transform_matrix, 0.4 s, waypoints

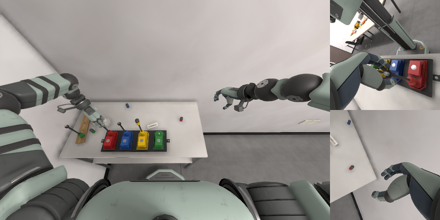R 450 -271 1131, 0 0 -100, 91 42 0, 43, tips 13 11 104, 20 67 106, 6 67 105, -8 34 55. L 407 366 1005, 0 0 -100, 62 78 0, 31, tips 13 -17 105, 20 -61 106, 5 -61 105, -8 -34 55. Base. Head 0 56. Camera 125 0 1556, 56 0 -83, 0 -100 0
right matrix: -0.417 0.909 0.001 0.450 0.909 0.417 0.005 -0.271 0.004 0.003 -1.000 1.131; gripper: 0.043; thumb: 0.013 0.011 0.104; index: 0.020 0.067 0.106; middle: 0.006 0.067 0.105; ring: -0.008 0.034 0.055
left matrix: -0.784 0.621 0.000 0.407 0.621 0.784 -0.001 0.366 0.000 -0.001 -1.000 1.005; gripper: 0.031; thumb: 0.013 -0.017 0.105; index: 0.020 -0.061 0.106; middle: 0.005 -0.061 0.105; ring: -0.008 -0.034 0.055
base: 0.000 0.000 0.000
head: -0.002 0.978

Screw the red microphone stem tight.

right matrix: -0.417 0.909 0.000 0.450 0.909 0.417 0.005 -0.271 0.005 0.003 -1.000 1.131; gripper: 0.044; ring: -0.008 0.034 0.056
left matrix: -0.784 0.621 0.000 0.407 0.621 0.784 -0.002 0.366 -0.001 -0.001 -1.000 1.005; gripper: 0.020; thumb: 0.013 -0.023 0.105; index: 0.020 -0.055 0.106; middle: 0.005 -0.056 0.105
